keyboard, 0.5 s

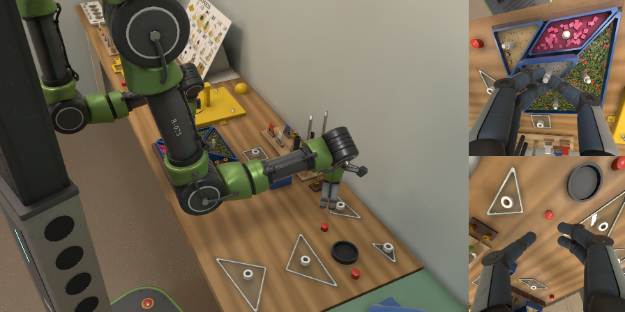R 259 862 897, 0 100 -3, -22 -3 -98, 32, tips 0 -25 146, 12 24 147, -12 24 146. L -148 870 1192, -2 99 -15, -20 14 97, 0, tips 0 10 145, 12 -10 147, -12 -1 143. Base. Camera 1774, 0 62 78, 100 0 0

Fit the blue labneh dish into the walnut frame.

R> x1 L> a1 f31
